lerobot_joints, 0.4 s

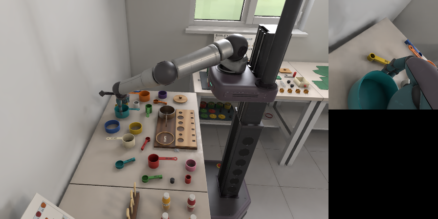R joints -27 100 -59 60 40 39 76, 648 -119 50, 0 0 -100, 17 -99 0, 84, tips 15 -3 125, 23 96 125, 6 97 125, -11 42 56, -22 42 51. Torso joints 889. Base. Camera 348 966 845, 2 -81 -59, -100 -4 2
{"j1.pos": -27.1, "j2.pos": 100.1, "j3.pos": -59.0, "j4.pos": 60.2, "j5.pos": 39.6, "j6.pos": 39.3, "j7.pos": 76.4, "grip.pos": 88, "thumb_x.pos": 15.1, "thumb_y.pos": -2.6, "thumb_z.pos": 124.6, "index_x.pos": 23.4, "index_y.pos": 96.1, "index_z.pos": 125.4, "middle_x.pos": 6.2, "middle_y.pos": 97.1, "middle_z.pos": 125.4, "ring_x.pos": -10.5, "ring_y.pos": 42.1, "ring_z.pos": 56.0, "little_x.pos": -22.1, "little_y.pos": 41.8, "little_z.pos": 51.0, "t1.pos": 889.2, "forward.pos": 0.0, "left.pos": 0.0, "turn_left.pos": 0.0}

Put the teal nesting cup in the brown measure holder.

{"j1.pos": -34.2, "j2.pos": 86.1, "j3.pos": -52.5, "j4.pos": 81.3, "j5.pos": 39.2, "j6.pos": 25.4, "j7.pos": 59.1, "grip.pos": 72, "thumb_x.pos": 16.0, "thumb_y.pos": 13.5, "thumb_z.pos": 126.5, "index_x.pos": 22.7, "index_y.pos": 85.5, "index_z.pos": 126.4, "middle_x.pos": 6.2, "middle_y.pos": 89.3, "middle_z.pos": 125.5, "ring_x.pos": -10.7, "ring_y.pos": 42.3, "ring_z.pos": 55.8, "little_x.pos": -21.7, "little_y.pos": 41.8, "little_z.pos": 50.9, "t1.pos": 889.3, "forward.pos": -0.1, "left.pos": 0.1, "turn_left.pos": 0.0}
